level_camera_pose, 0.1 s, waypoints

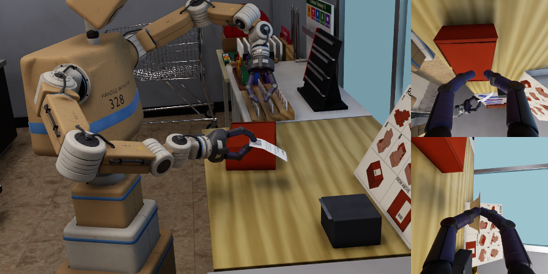R 92 517 1366, 85 15 51, 18 -98 -2, 0, tips 0 -6 145, 0 5 146. L 155 499 1728, -7 86 -50, 99 0 -13, 15, tips 0 16 146, 0 -16 147. Base. Camera 669, -2 34 94, 100 7 0
R523629592585515551518402498000t500500500i500500500 L539625682493586450599500487015t500500500i500500500 B500500500

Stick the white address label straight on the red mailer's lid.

R521629618584514553517401499000t500513493i500479489 L539625682493587450599500487016 B499501500
